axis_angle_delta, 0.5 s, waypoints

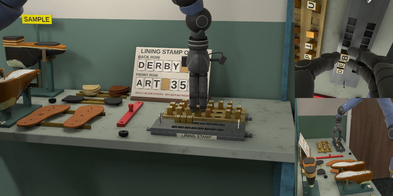R 397 -828 886, 5 -1 -100, -100 -1 -5, 12, tips 0 -18 176, 15 16 177, -15 17 178. Base. Camera -1084 -783 1294, 96 7 -25, 7 -100 -1

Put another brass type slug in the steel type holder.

position: 0.0 0.1 -1.9; rotation: -0.13 0.99 -0.08 0.3; gripper: 0.0; thumb: 0.0 0.5 -0.2; index: 0.0 -0.1 0.0; middle: 0.0 -0.6 -0.2
base: 0.0 0.0 0.0
